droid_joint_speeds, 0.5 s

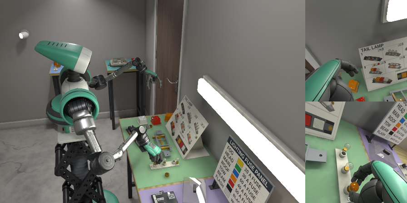R joints 15 47 -41 118 7 -91 86, 415 -251 50, 0 0 -100, 76 -65 0, 17, tips 15 32 123, 23 64 125, 6 64 124, -10 40 64, -21 40 57. L joints 44 44 -19 101 61 -80 38, 551 219 317, 1 -46 -89, -100 -4 0, 69, tips 15 -5 124, 24 -89 126, 6 -89 126, -10 -40 66, -21 -39 60. Torso joints 375. Base. Camera 9 -1458 1124, 27 84 -46, 96 -29 2

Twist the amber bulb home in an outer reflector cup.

[0.03, 0.03, 0.05, 0.10, 0.07, -0.09, -0.06, 0.99, 0.001, 0.002, 0.000, 0.000, -0.002, 0.000, 0.000, 0.000, 0.001, 0.000, 0.000, -0.007, 0.001, 0.001, -0.005, 0.00, 0.00, 0.00, 0.00, 0.00, 0.00, 0.00, 0.29, 0.000, 0.000, 0.000, 0.000, 0.000, 0.000, 0.000, 0.000, 0.000, 0.000, 0.000, 0.000, 0.000, 0.000, 0.000, 0.000, 0.000, 0.000, 0.000]
